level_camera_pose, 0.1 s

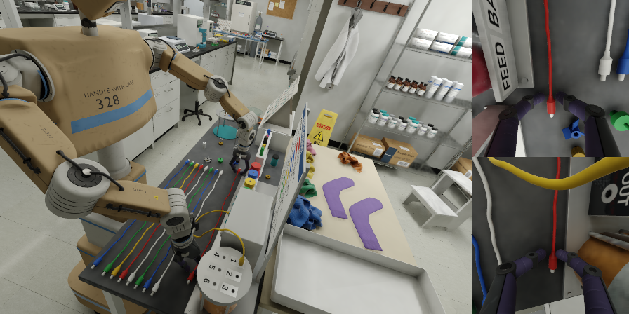R -30 734 381, 22 97 -5, 92 -22 -31, 15, tips 0 -15 145, 0 16 147. L 131 737 926, 0 100 0, -96 0 27, 16, tips 0 17 146, 0 -16 146. Base. Camera 752, 9 57 82, 99 -16 0
R492684345522597495592478469015t500500500i500500500 L533684482500600500404500527016t500500500i500500500 B500500500

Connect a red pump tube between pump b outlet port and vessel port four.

R491684346514599496594486468017t500499501 L533685482500600500404500527017
